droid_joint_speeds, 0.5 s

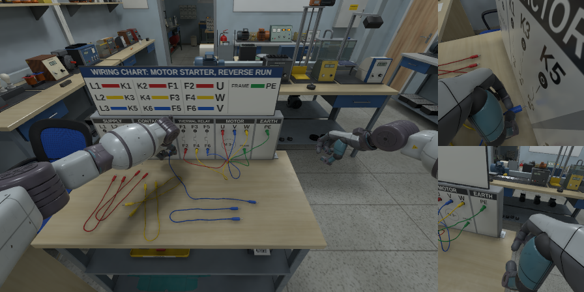R joints 88 73 -85 97 -96 36 -143, 732 -412 1018, 3 42 -91, 100 -8 0, 12, tips 24 35 133, 26 81 135, 8 54 93. L joints 81 31 -78 65 47 -79 141, 906 260 871, 37 -31 -88, 4 -94 35, 0, tips 25 -43 133, 28 -68 136, 9 -56 78. Torso joints 531. Base. Head 0 38. Camera 161 0 1520, 79 0 -62, 0 -100 0

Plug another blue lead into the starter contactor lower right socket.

[0.00, 0.00, 0.00, 0.00, 0.00, 0.00, 0.00, 0.89, 0.000, 0.000, 0.000, 0.000, 0.000, 0.000, 0.000, 0.000, 0.000, 0.01, -0.03, 0.01, -0.09, 0.01, 0.05, -0.11, 1.00, 0.000, 0.000, 0.000, 0.000, 0.000, 0.000, 0.000, 0.000, 0.000, 0.000, 0.000, 0.000, 0.000, 0.00, 0.00]
